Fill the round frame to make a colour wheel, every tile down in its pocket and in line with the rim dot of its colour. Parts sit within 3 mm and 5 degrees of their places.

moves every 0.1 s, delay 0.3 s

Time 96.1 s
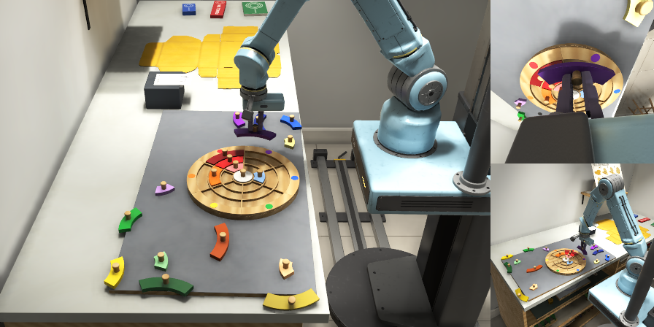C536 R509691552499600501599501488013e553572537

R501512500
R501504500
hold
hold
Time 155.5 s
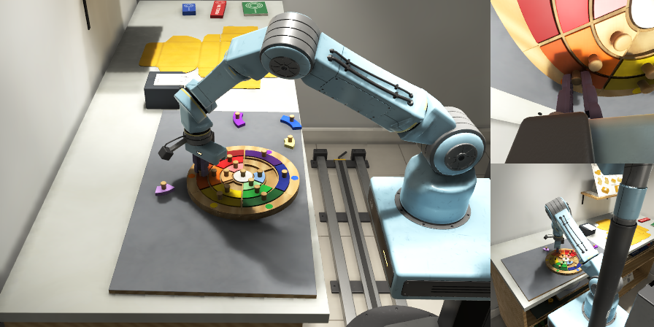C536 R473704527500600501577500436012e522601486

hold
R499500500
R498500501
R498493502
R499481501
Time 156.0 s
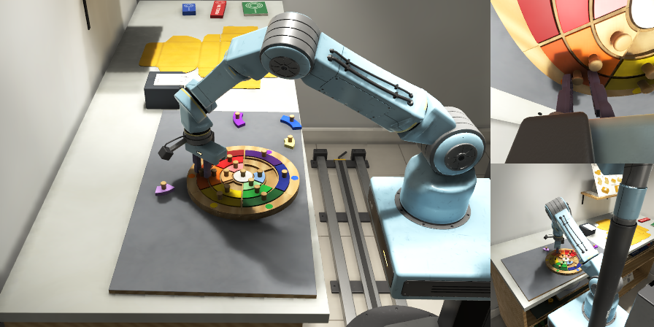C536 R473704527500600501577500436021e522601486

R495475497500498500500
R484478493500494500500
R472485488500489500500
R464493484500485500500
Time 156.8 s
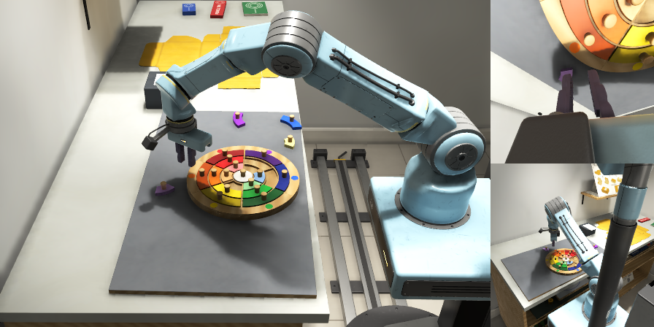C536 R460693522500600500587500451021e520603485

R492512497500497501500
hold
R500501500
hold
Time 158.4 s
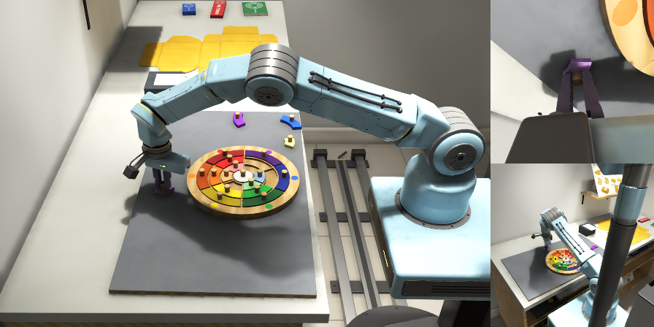C536 R450707517500600500593500464013e514616486

R504473501500496500500
R515463504500485500500
R527462508500471500500
R538473512501460500500
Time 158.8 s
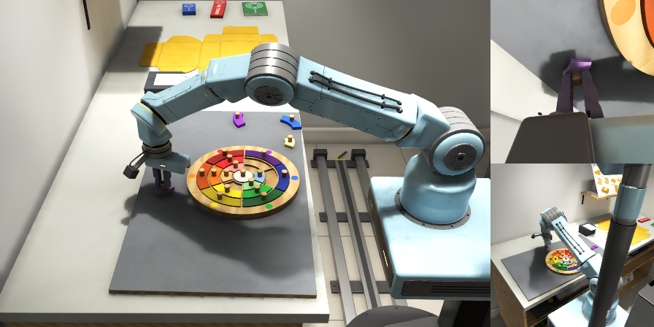C536 R450703517500600500594500465013e516612486

R544488513501453500500
R546497513501450499500
R547499513501449499500
R547500512500450499500
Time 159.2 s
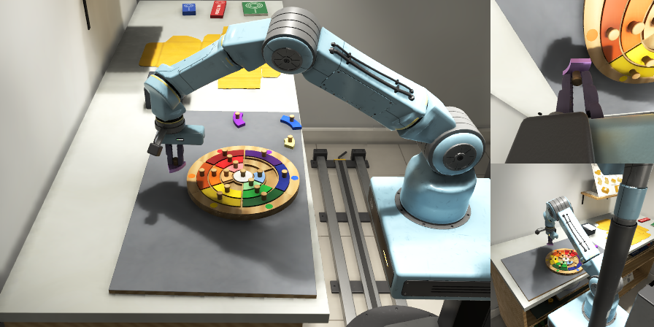C536 R463690521499600500599501512013e527593492

R547500513500450500500
R546500513500450500500
R545502512501451499500
R543508512501453499500
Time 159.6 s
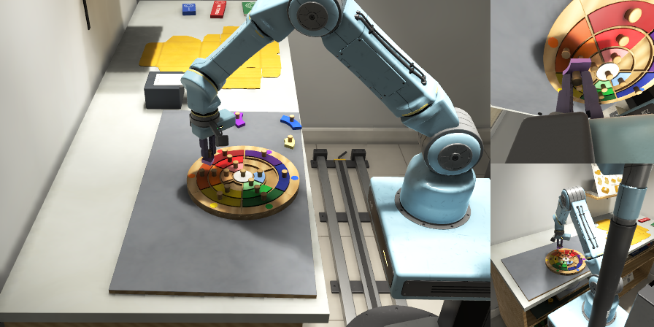C536 R484690526500600500562500578013e540581503

R535514510500461500500
R521519506500476500500
R508520502500492500500
R502514500
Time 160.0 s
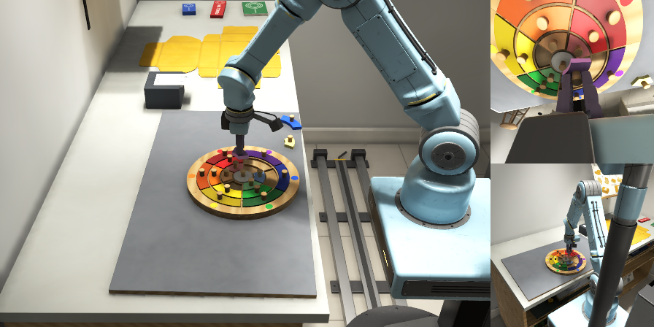C536 R503692531500600501495499600013e549576514

hold
hold
R499500500
hold
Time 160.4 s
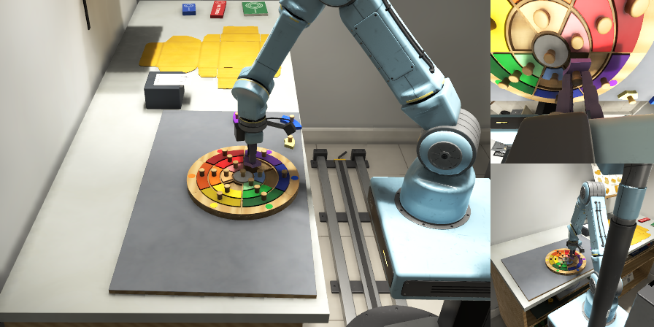C536 R507699532500600500481500598013e547578516

hold
R500504500500499499500
R501508499
R501510499
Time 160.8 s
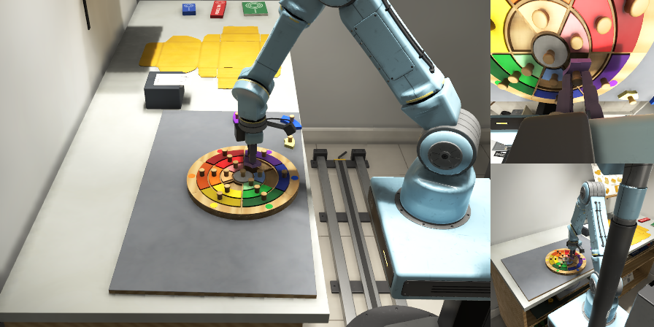C536 R506699532500600500482500598013e547578516

R501508500
R500507500
R500506500
hold
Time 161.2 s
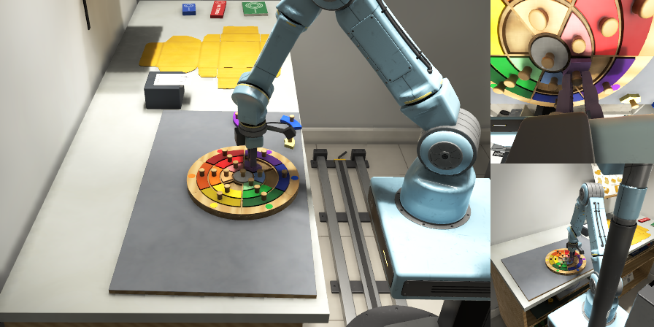C536 R507702532501600500481500598013e545580517

hold
hold
R500500500500500500510
R500500500500500500508
hold
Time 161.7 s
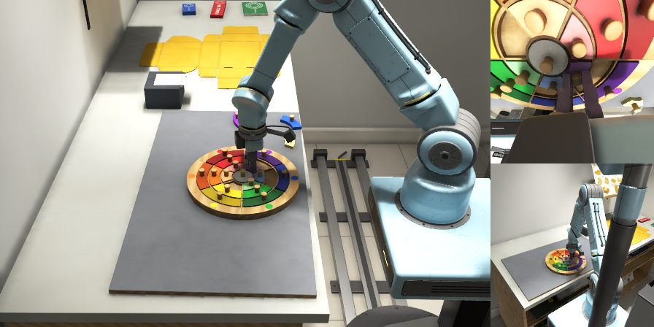C536 R507704532501600500481500598013e544581517

hold
hold
R500500499
R500498498
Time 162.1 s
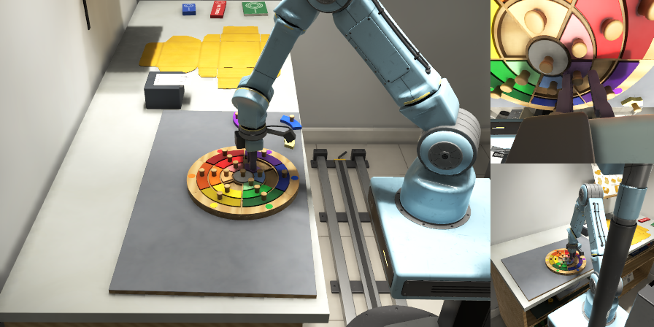C536 R507704532501600500481500598021e544581517

R501487498
R500476502
R498475514500499500500
R496482529500498500500
R494491542500498500500
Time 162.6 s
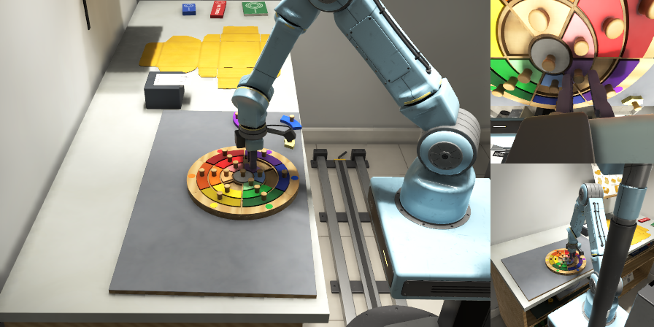C536 R507700532501600500481500598021e547578516

R492495550500497500500
R491499554500497500500
R492500555500497500500
R493500553500497500500
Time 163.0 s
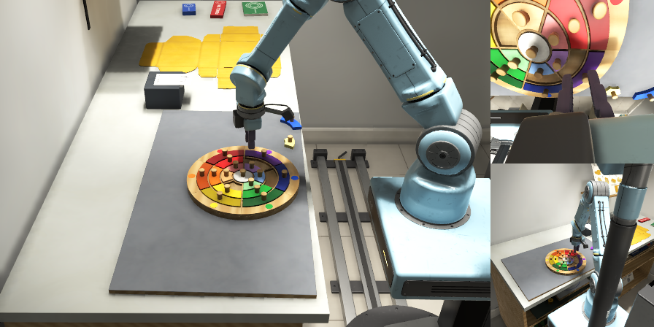C536 R505693546501600501478500598021e550579524

R492500553500497501500
R491500554500497501500
R492501553500497501500
R493505549500497500500
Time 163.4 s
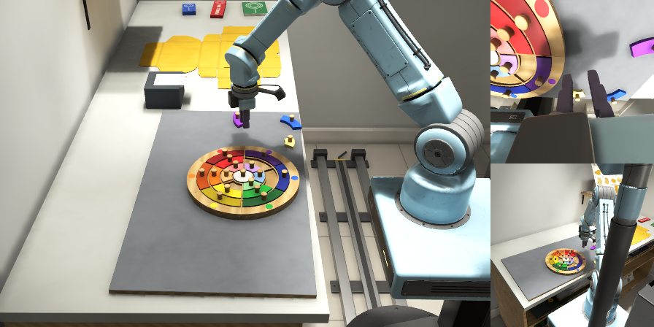C536 R501693569501600500473500596021e550587538

R494509543500498500500
R495514529
R498515514500499501500
R499510505
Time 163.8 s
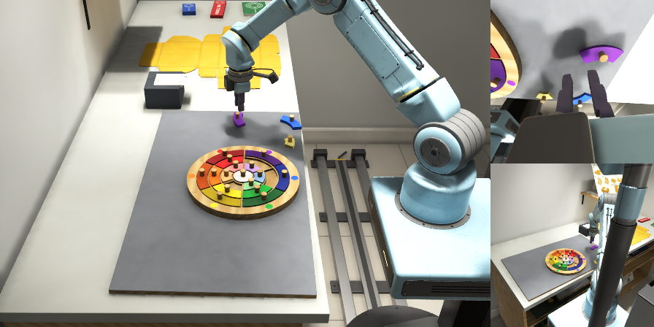C536 R498695592501600500469501595021e549598550

hold
R500500499501500500500
hold
hold
